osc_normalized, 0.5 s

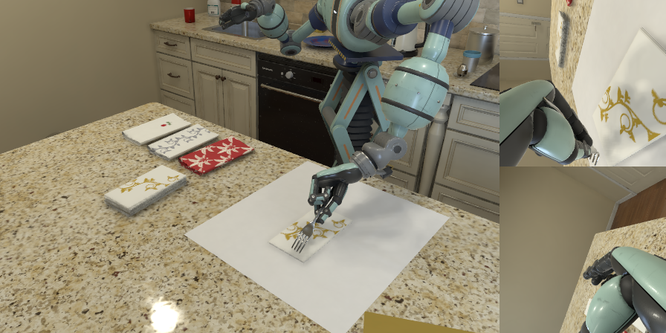R 447 -57 363, 2 100 7, 96 0 -28, 96, tips 15 -12 123, 21 106 124, 4 106 125, -13 107 122. L 298 725 63, 38 64 -66, -85 52 1, 0, tips 11 -41 124, 18 -49 125, 6 -44 64, -10 -43 57. Camera 486 1499 638, -4 -87 -49, -100 5 -1

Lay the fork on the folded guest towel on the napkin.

[0.000, 0.000, 0.000, 0.000, 0.000, 0.000, -1.00, 0.000, 0.000, 0.000, 0.000, 0.000, 0.000, 0.000, 0.000, 0.000, 0.000, 0.000, 0.000, 0.025, -0.092, -0.144, 0.000, 0.000, 0.000, 1.00, 0.000, 0.000, 0.000, 0.000, 0.005, 0.002, 0.000, 0.000, 0.000, 0.000, 0.000, 0.000]
